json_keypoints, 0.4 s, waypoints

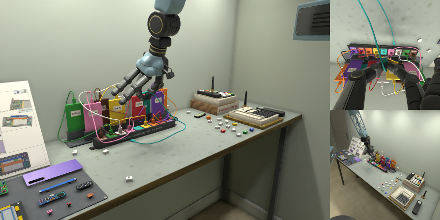R 517 580 1015, 31 22 -92, -57 82 1, 1, tips 0 -11 176, 30 124 157, 0 13 179, -30 123 158. Base. Camera -398 589 1231, 95 -9 -29, -9 -100 0
{"arm": {"points": [479.2, 553.6, 1126.1, 522.9, 571.7, 1015.3, 511.1, 588.9, 1015.4], "thumb": [0.0, -10.7, 175.5], "index": [30.3, 124.5, 156.6], "middle": [0.0, 13.5, 178.5], "ring": [-30.3, 123.2, 158.4]}, "base": [0.0, 0.0, 0.000]}

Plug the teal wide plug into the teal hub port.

{"arm": {"points": [467.1, 553.1, 1289.5, 501.1, 564.5, 1174.6, 489.8, 581.0, 1174.6], "thumb": [0.0, -5.0, 173.3], "index": [30.3, 124.5, 156.5], "middle": [0.0, 5.5, 175.7], "ring": [-30.3, 125.6, 156.0]}}
